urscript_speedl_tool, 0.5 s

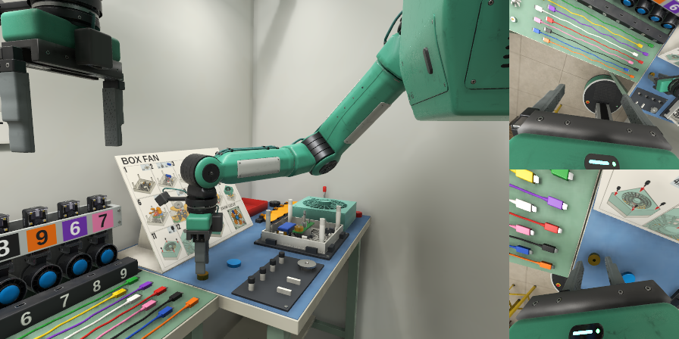R -113 300 664, 0 100 0, -1 0 100, 42. L -205 14 358, 0 100 0, 30 0 96, 110. Base. Camera 336, 0 13 99, 100 -1 0

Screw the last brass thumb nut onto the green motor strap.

speedl(in_tool([0.000, 0.000, 0.039, 0.00, 0.00, 0.00]), a=5) # right
rq_move(158) # right
speedl(in_tool([0.000, 0.000, 0.000, 0.00, 0.00, 0.00]), a=5) # left
rq_move(0) # left
set_base([0.000, 0.000, 0.000])
